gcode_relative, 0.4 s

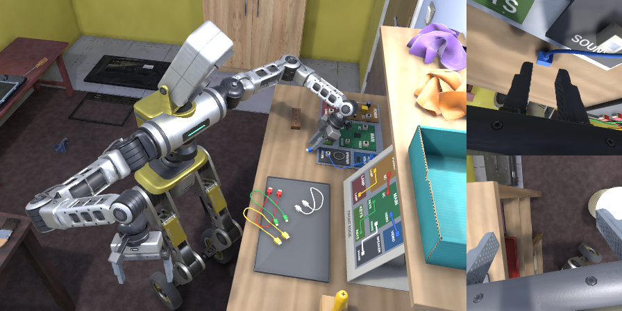R 397 -433 257, 27 -16 -95, -73 -68 -9, 110. L 298 452 38, -34 -42 -84, 77 -64 0, 27. Base. Camera 897 -639 1167, -49 51 -70, 72 69 0

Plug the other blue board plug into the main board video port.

T2 G91 G1 X-1.7 Y-1.7 Z-16.5
